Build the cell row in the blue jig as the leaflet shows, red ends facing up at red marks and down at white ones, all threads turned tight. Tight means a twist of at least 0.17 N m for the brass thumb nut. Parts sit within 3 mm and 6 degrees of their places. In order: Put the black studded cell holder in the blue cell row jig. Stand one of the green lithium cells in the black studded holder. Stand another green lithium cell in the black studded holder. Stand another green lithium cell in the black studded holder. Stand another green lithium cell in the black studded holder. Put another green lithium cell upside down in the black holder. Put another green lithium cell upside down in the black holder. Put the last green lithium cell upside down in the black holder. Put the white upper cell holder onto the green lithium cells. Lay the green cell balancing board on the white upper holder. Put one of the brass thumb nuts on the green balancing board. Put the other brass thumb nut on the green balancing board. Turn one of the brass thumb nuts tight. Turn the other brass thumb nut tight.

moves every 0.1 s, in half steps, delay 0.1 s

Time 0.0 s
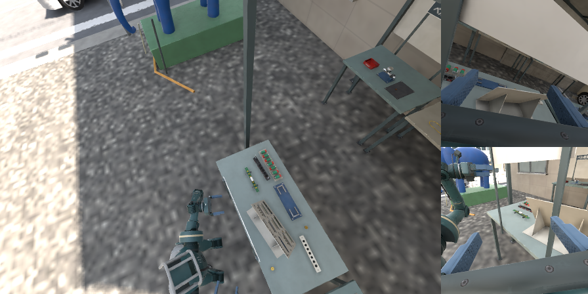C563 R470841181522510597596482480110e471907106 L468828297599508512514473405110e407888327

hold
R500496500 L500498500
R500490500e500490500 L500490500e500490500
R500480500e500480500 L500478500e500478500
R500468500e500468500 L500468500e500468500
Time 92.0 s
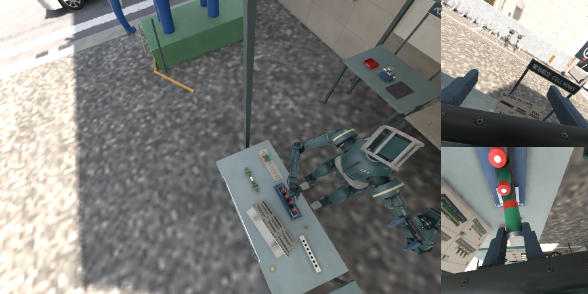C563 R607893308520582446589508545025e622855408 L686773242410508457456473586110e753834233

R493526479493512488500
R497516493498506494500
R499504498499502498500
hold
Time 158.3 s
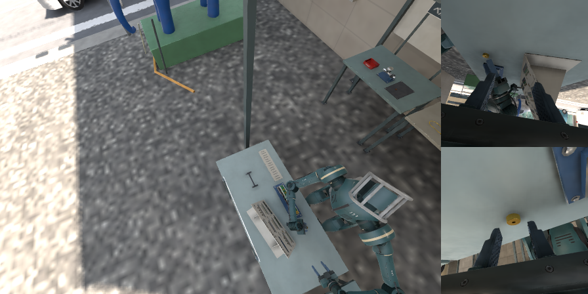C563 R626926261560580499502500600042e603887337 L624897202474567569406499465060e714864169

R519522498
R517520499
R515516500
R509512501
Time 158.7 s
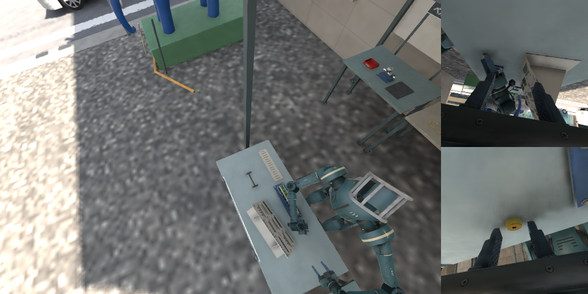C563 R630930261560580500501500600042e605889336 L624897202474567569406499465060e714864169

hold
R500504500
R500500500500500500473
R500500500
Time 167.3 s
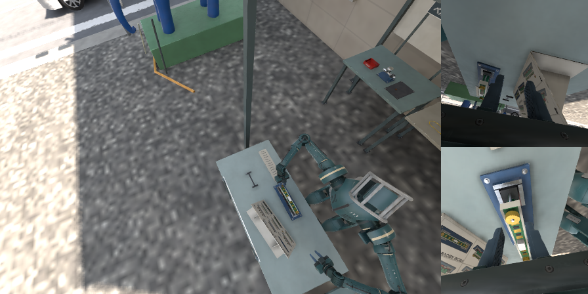C563 R589904343515591460593501537034e632843420 L621896222474579555412504452034e708842166

R499496498536500513500 L485498598481478482500e403470513
R499496498536500513500e466552475 L485498598481478482500e390460523
R500496500535500516500 L485498598480478483500
R500498500530500513500 L484498596481478482500
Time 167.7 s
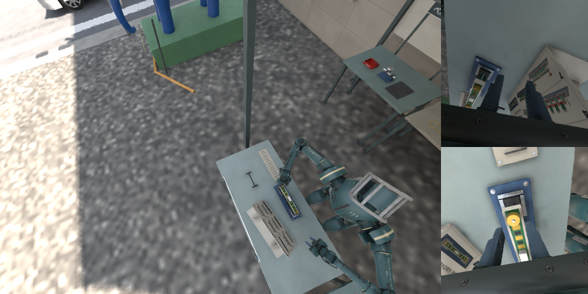C563 R589903343505599486593501537034e626853416 L618896242478590538421506439034e688836168

R500504500521500508500 L486500595481480482500
R498504501512500503500 L484502596482480484500
R499502503505500502500 L485502598482478484500e384464599
L487504597481478482500e395468610
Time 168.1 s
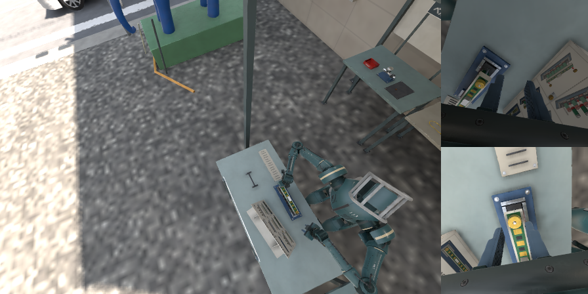C563 R588903343499600499593502537034e620859411 L615896263484596522432505427034e661829182

L488508599481480482500e406482616
L488516594482480484500e420496619
L489524587482482484500e435506617
L493530566486486487500e455514593
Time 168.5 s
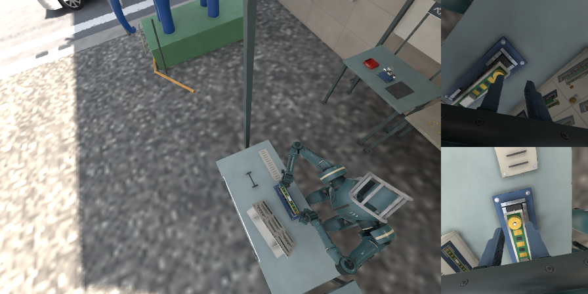C563 R588903343498600500593502537034e620858411 L612899282494600506445502417034e640824207

L495532539492490491500e474516561
L498526516496492495500
hold
L500502500
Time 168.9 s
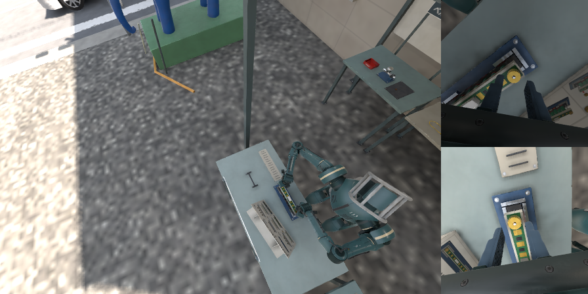C563 R588903343498600499593502537034e620859411 L612904290500600499451499413034e634827221

L500500500
hold
Re497492499
Re498484501
Re497474503
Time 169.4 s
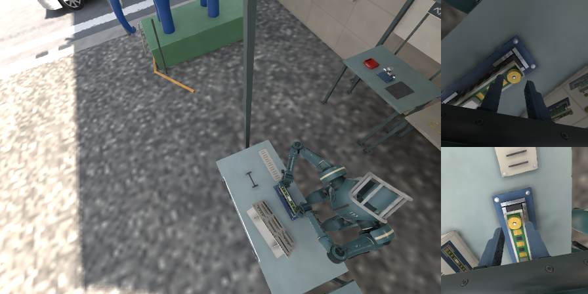C563 R589903343498600500593502537034e620858411 L612905290500600499451499413034e634827221

Re497472503
Re496472502
hold
Re499480503
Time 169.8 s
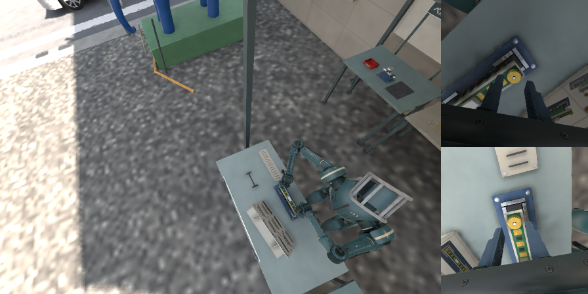C563 R589903343498600500593502537034e620853412 L612904290500600499451499413034e634827221

Re499476503
Re499476503
hold
hold
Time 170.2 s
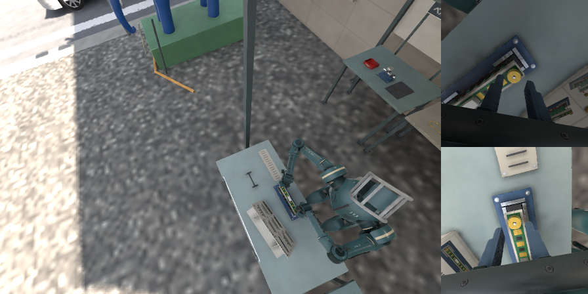C563 R589903343498600500593502537034e619848413 L612904290500600499451499413034e634827221

R500500500
hold
hold
R500512500 L500512500500500500497
R500524500 L500524500499500498497
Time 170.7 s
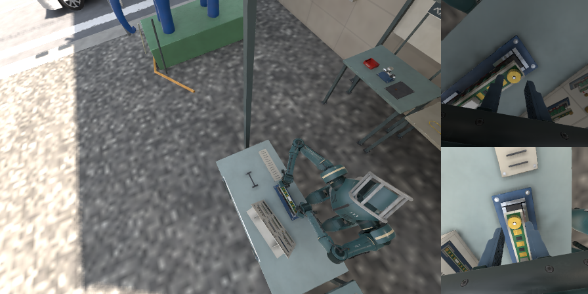C563 R588904343498600500593502537034e619848412 L612905290500600499451499413031e633827221

R500530500 L499528503
R500528500 L499526503
R500522500 L500520500
R500516500 L500516500
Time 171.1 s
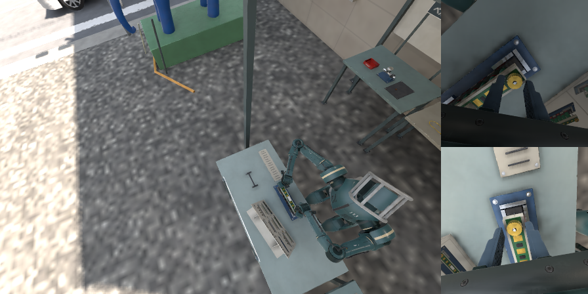C563 R589909343498600500593502537034e619849412 L611910290501600499451499413031e633830222

R500510500 L500510500
R500506500500498500500 L500504500500498500500
R500502500500480500500 L500500500500482500500
R500500500500456500500 L500500500500462500500
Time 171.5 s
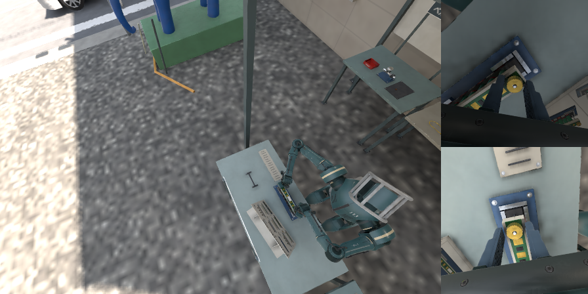C563 R588911343498600500592502539034e619850412 L612912290501600499453499412031e632831223

R500500500500428500500 L498500501500438500500
R500500500502410499500 L498500501500422500500e502488504
R500500500502420499500e496492500 L500500500500430500500
R500500500500440500500 L502500499500448500500
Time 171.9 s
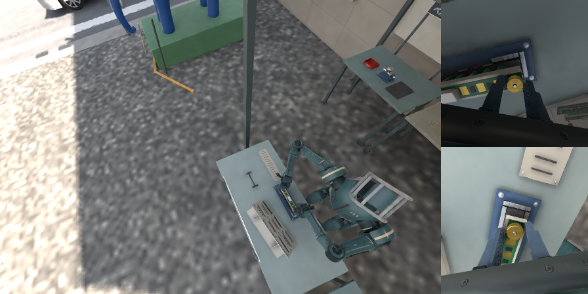C563 R588911343499600500554500584034e619850412 L611912290501600499503499400031e633830223

R500498500498468501500 L500500500500472500500
R502500499500488500500 L500500500
R500500500500498500500
R500500500500500500480 L500500500500500500483
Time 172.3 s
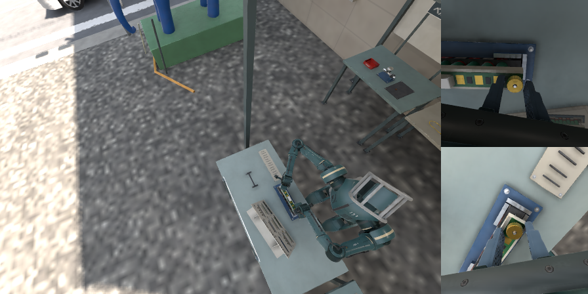C563 R589911343499600500541501591034e619849412 L611912290501600499515499401031e633829223

hold
hold
hold
R500500500500504500500 L500500500500504500500
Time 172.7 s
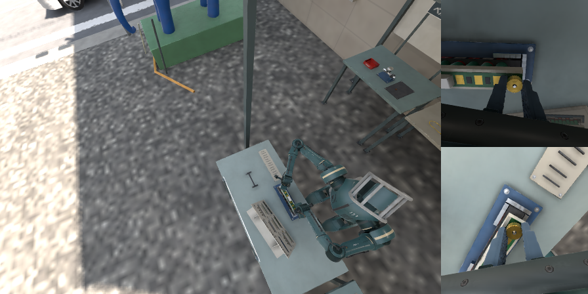C563 R589911343499600500541501591024e619849412 L611912290501600499515499401024e633829223

R500500500500522500500 L500500500500522500500
R500500500500546500500 L500500500500546500500
R500500500500574500500 L500500500500574500500
R500500500500596500500 L500500500500596500500e500506496
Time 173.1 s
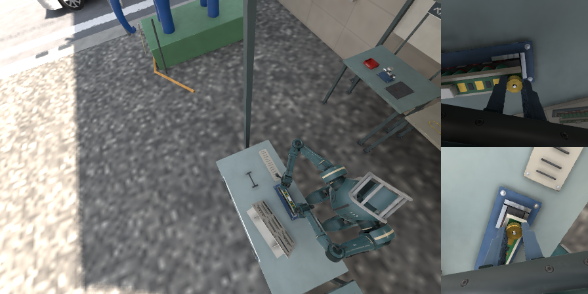C563 R589911343499600500568501573024e619849412 L611912290501600499483499401024e632831223

R500500500500604500500 L500500500502604499500
R500500500500606500500 L500500500500606500500
R500500500500608500500 L500500500500608500500e500506496
R500500500500608500500 L500500500502610499500
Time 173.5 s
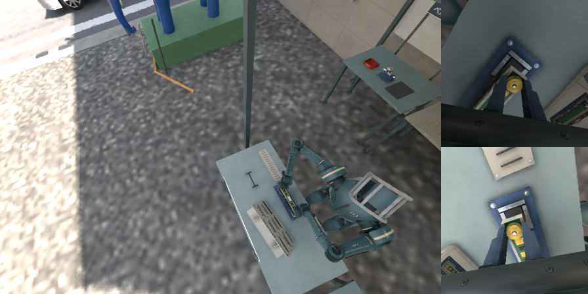C563 R588911343499600500599501514024e619849412 L611912290501600499425500434024e632832223

R500500500500608500500 L500500500502608499500
R500500500500608500500 L500500500502608499500e500504500
R500500500500608500500 L500500500500608500500
R500500500500608500500 L500500500500608500500
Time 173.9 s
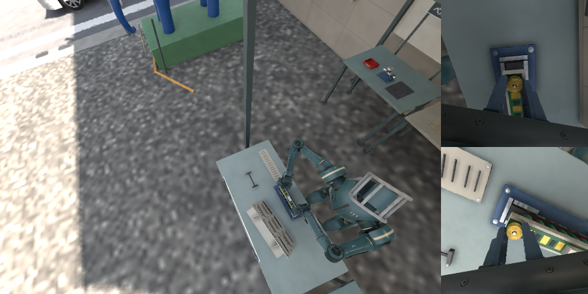C563 R588911343499600500580501440024e619850412 L611912290501600499400501507024e632834222

R500500500500608500500 L500500500500608500500e500506496
R500500500500608500500 L500500500500608500500
R502500499500610500500 L500500500500608500500
R502500499500608500500 L500500500502608499500e501502497
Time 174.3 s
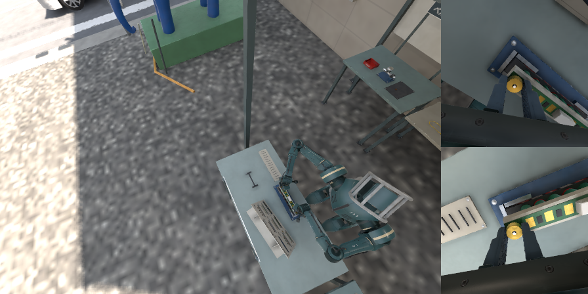C563 R588911343499600500513500401024e619850412 L611912290500600499435501576024e632835221

R502500499500608500500 L500500500502610499500
R502500499500608500500 L500500500500610500500
R501500497500608500500e500496500 L498500501503608501500e503504497
R501500497500608500500 L498500501502608499500
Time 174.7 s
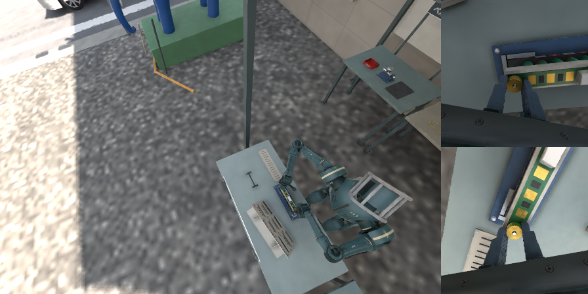C563 R588911343498600500439499421024e620851412 L611912290501600499508501600024e633836221

R499500498498608501500 L500500500500608500500
R499500498498604501500 L500500500503604501500
R499500498498586501500 L500500500502586499500e500500500
R499500498500562500500 L500500500500562500500
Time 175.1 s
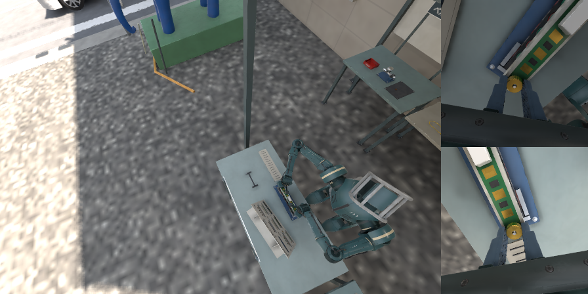C563 R589911343499600500401499486024e620851412 L611912290500600500575500566024e633838220

R499500498500534500500 L500500500500534500500
hold
R499500498498502501500
hold
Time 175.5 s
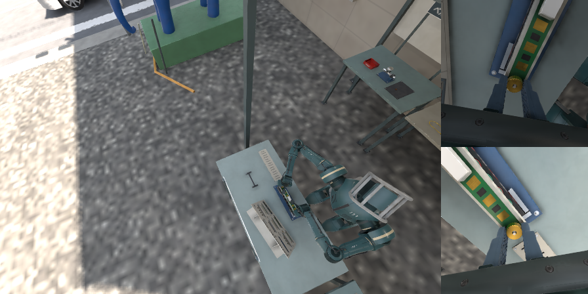C563 R589911343499600500400499507024e619851412 L611912290501600499587500549024e633837221

hold
R499500498500476500510 L500500500500478500510
R499500498500450500509 L500500500500450500508
R499500498500420500500 L500500500500420500500
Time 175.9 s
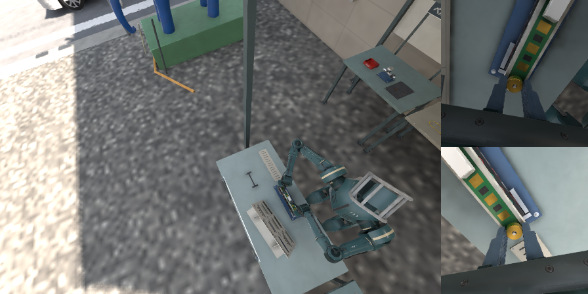C563 R589911343499600500400499496030e620851412 L611912290500600499582500558029e633837221

R500500500500400500500 L500500500500400500500e500496500
R500500500500392500500 L500500500500392500500
R500500500500390500500 L500500500500390500500e500490504
R500500500500388500500e502498504 L500502500500390500500
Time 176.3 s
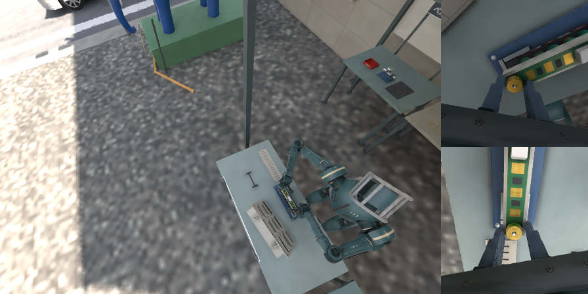C563 R588911343498600500428499431033e619851412 L611912290500600499522500597032e633837221

R500500500500388500500 L500500500500390500500
R500500500500388500500 L500498500500388500500
R500502500500388500500 L500500500500388500500
R500500500500388500500 L500500500500386500500e499494507
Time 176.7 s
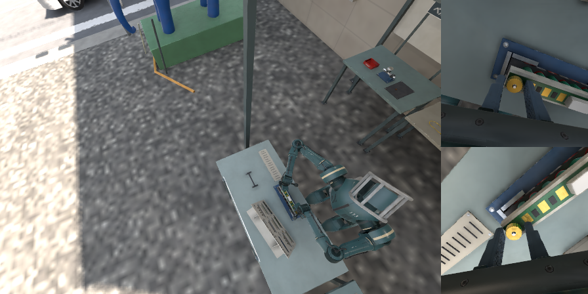C563 R588911343498600500501500400033e619851412 L611912290500600500445500583032e633835221

R501500502500390500500e500496500 L500500500499388498500
R501500502500388500500 L500500500499388498500
R500498500500390500500 L500500500500390500500
R500500500500388500500 L500500500500388500500e500492504
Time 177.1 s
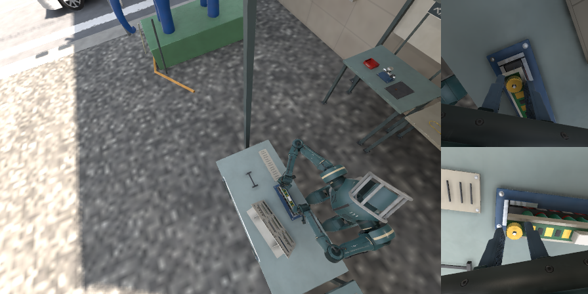C563 R589911343498600499574501433033e620850412 L611912290501600499401501516032e632834222

R500500500500388500500 L500500500500388500500
R500500500500388500500 L499500503500388500500
R500500500500388500500e497494497 L501500502500388500500e500492504
R500500500500388500500 L500500500500388500500
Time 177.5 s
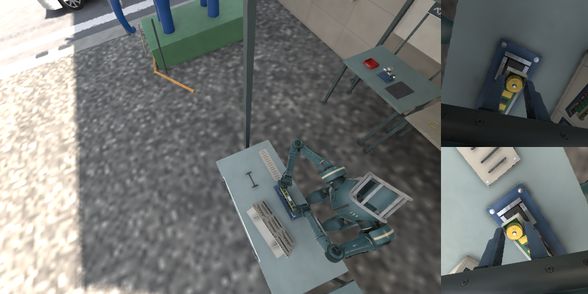C563 R589911343499600500598501518033e619850412 L611912290500600499428500431032e632832222

R498500501501388502500 L500500500499390498500
R500500500501388502500 L500500500499388498500e500492504
R499500498500388500500 L500500500500388500500
R500500500500388500500 L500498500500388500500e502484504
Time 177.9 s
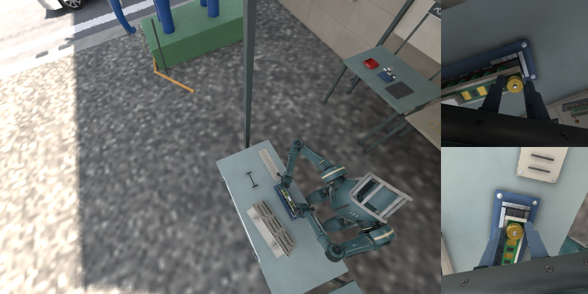C563 R589911343498600500562501578033e619850412 L611912290501600499491499400032e632831223

R500500500500388500500 L500500500500388500500
R500500500500388500500 L500500500500388500500
R500500500500388500500 L500500500500388500500e502486504
R500500500500388500500 L500500500500388500500
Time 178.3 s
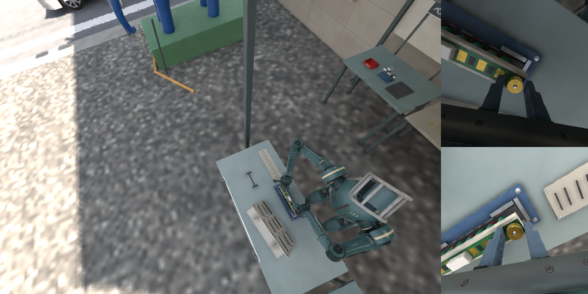C563 R588911343499600500485500599033e619850412 L611912290501600500566499425032e633829224

R500500500500392500500 L501500502500392500500
R500500500500410500500 L500500500500410500500
R500500500500440500482 L500498500500440500482
R500500500500488500500e500492500 L500500500500488500500e501492506
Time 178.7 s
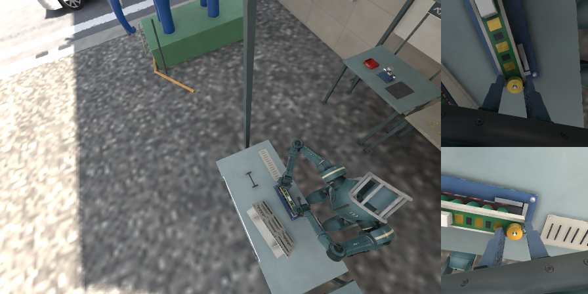C563 R588911343498600500424499566033e619850412 L611912290501600500599499486031e633827225

R500500500500534500500 L500500500500534500500
R500500500500574500500 L500500500500574500500
R500500500500600500500 L500500500500600500500
R500500500500612500500 L500500500500612500500e498512496
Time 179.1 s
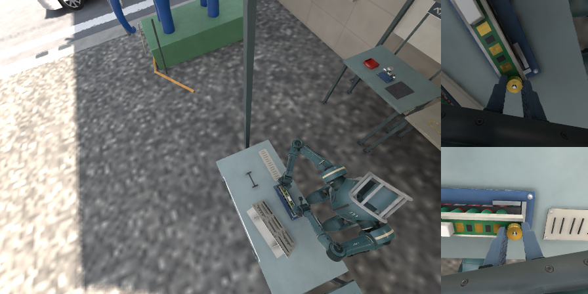C563 R588911343499600500457499590024e619849412 L612912290501600499585499448024e633828224

R500500500500614500500 L498500501500614500500
R500500500500610500500 L498500501500610500500
R499500498500610500500 L498500501500610500500e499514494
R499500498500612500500 L498500501500612500500
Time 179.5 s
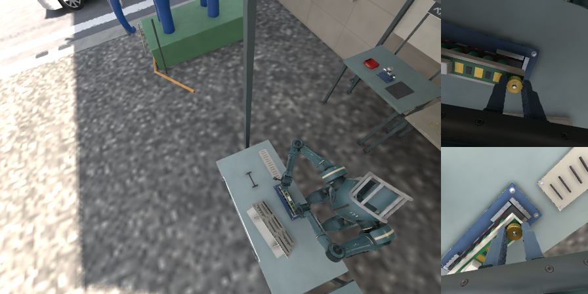C563 R588911343499600500537500593024e619850412 L612912290501600499520499402024e633830223

R499500498500614500500 L498500501500614500500e499508498
R499500498500614500500 L498502501500612500500
R499500498500610500500 L498502501500610500500e500504500
R501500497500612500500 L498502501502612499500
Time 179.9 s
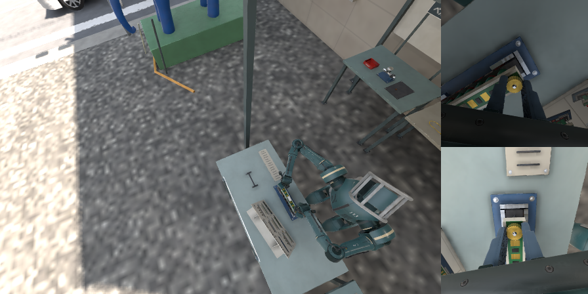C563 R588911343499600500594501535024e619850412 L612912290501600499441499419024e632832222

R501500497500610500500e501498502 L498502501502612499500
R499500498500612500500 L499502503501612502500
R499500498500612500500 L499502503501612502500
R499500498500610500500 L499502503502612499500e500506500
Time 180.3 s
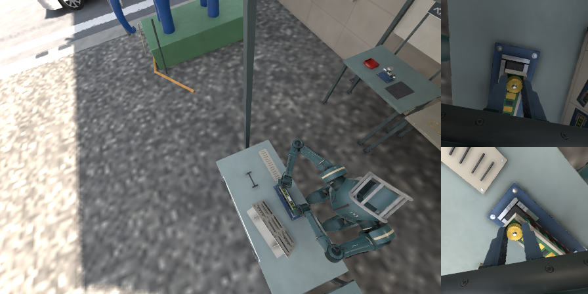C563 R588911343499600500594501465024e619850412 L611912290500600498403500477024e632833222

R499500498500612500500e501500502 L499502503502612499500
R501500497500612500500 L501502502502612499500
R499500498500610500500 L501502502502612499500
R499500498500612500500 L501502502502612499500
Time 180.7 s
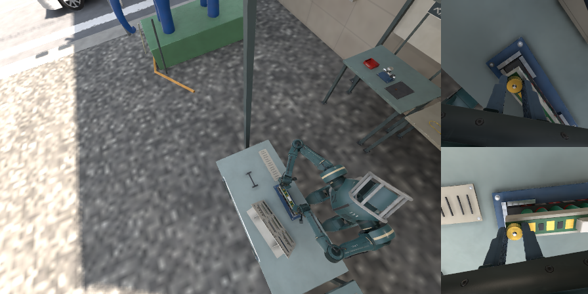C563 R588911343499600500539500408024e619850412 L611912290500600499417501556024e632834222

R500500500500612500500 L501502502502612499500e500502500
R500500500500612500500 L501502502500612500500
R500500500500614500500 L501502502500612500500
R500500500500612500500e497492497 L500502500502612499500
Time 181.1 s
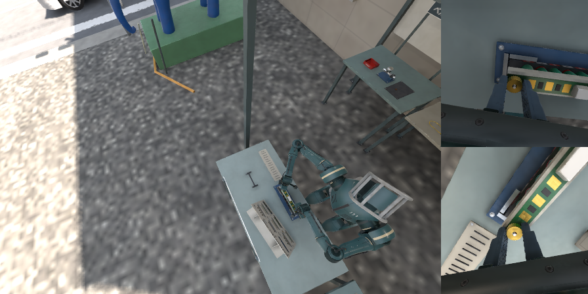C563 R588911343499600499459499409024e620851412 L611912290500600499484501599024e632836221

R500500500500612500500 L500502500502612499500e500504500
R500500500500612500500 L500502500502612499500
R500500500500608500500 L500502500502608499500
R500500500500588500500 L500502500502590499500e500502500
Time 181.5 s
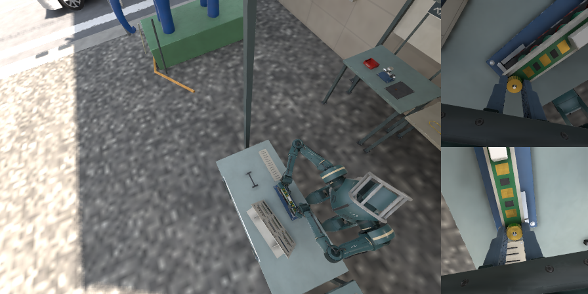C563 R588911343498600499405498468024e619850412 L611912290501600499561500579024e633837221

R500500500500564500500 L500502500500564500500
R500500500500536500500 L500502500500534500500
hold
hold
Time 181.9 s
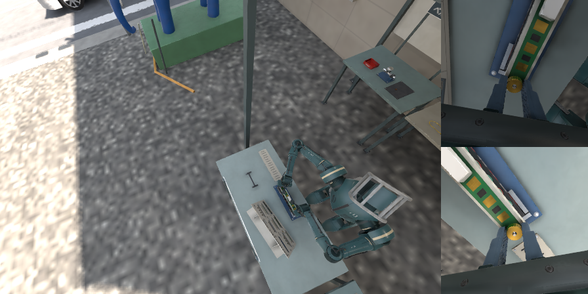C563 R588911343498600500400498507024e619851412 L611912290501600499587500549024e633837221

hold
R500500500500476500510 L500502500500478500510
R500500500500450500509 L500502500500450500508
R500500500500422500500 L500500500500422500500
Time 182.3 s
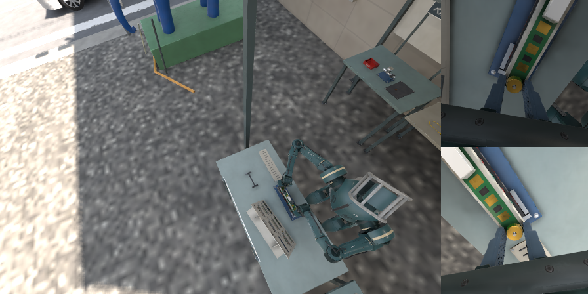C563 R588911343498600499400498496033e619851412 L611912290501600499582500558032e633837221

R500498500500400500500 L499498498500400500500e500494500
R500500500500392500500 L499500498500392500500
R500500500500388500500 L500500500500388500500
R500502500500388500500 L500502500500388500500e500496500
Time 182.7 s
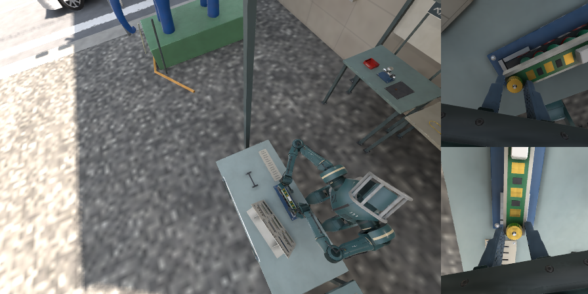C563 R588911343498600499428498431033e619850412 L611912290500600499523500597032e633837221

R500500500500388500500 L500500500500388500500
R500500500500390500500 L500500500500388500500e499492507
R500500500500388500500 L500500500500388500500
R500500500500390500500 L500498500500390500500
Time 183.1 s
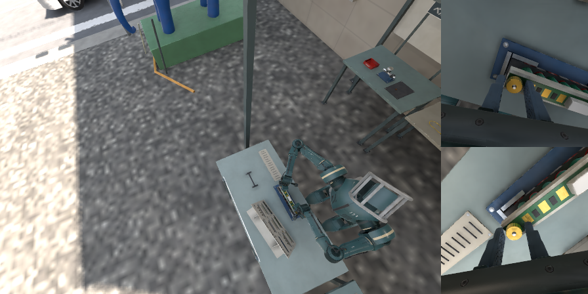C563 R588911343499600499511499401033e619850412 L611913290500600500436500577032e633835221

R500500500500388500500 L502498499499388498500e499494507
R500500500500388500500 L502500499499388498500
R500500500500388500500e497492499 L500500500500388500500
R500500500501388502500 L498500501500388500500
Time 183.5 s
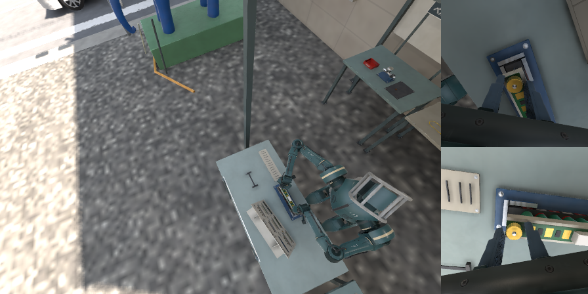C563 R588911343499600499573500432033e619851412 L611912290501600499401501517032e633835221

R500500500501386502500 L500500500500386500500
R500500500500388500500 L501502502499388498500e500492504
R500498500500388500500 L501500502500390500500
R500500500500390500500 L500500500500390500500
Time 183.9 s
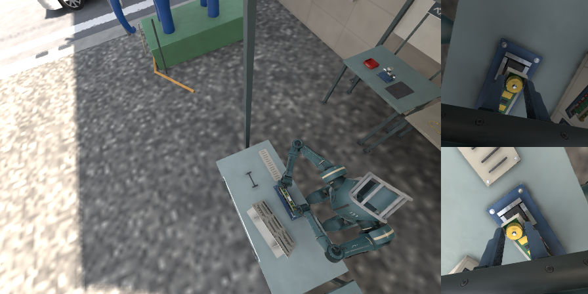C563 R588911343499600500600501508033e619850412 L611912290501600499421500439032e632833222

R500500500500390500500 L500500500500388500500e500492504
R500500500500388500500 L500500500499386498500
R500500500500388500500 L500500500499388498500
R500500500500388500500 L500500500500388500500e501490502
